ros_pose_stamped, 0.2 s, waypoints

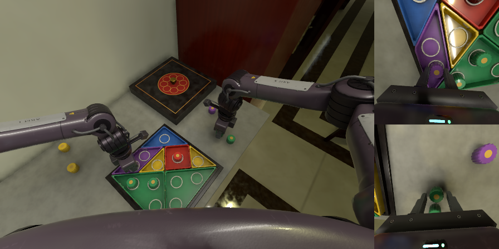R 520 -165 832, 0 0 -100, 87 -49 0, 50. L 370 210 846, 0 0 -100, -87 -50 0, 35. Base. Camera 127 -1 1499, 54 -2 -84, -3 -100 0
right_pose: {position: {x: 0.5199, y: -0.1650, z: 0.8317}, orientation: {x: -0.863, y: -0.506, z: 0.001, w: 0.001}}
right_gripper: {position: 0.0497}
left_pose: {position: {x: 0.3696, y: 0.2100, z: 0.8457}, orientation: {x: -0.866, y: 0.500, z: 0.001, w: 0.000}}
left_gripper: {position: 0.0347}
base: {forward: 0.0000, left: 0.0000, turn_left: 0.000}

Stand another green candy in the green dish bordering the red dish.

right_pose: {position: {x: 0.5201, y: -0.1646, z: 0.8319}, orientation: {x: -0.863, y: -0.506, z: 0.001, w: 0.001}}
right_gripper: {position: 0.0317}
left_pose: {position: {x: 0.3696, y: 0.2104, z: 0.8459}, orientation: {x: -0.866, y: 0.500, z: 0.001, w: 0.000}}
left_gripper: {position: 0.0497}
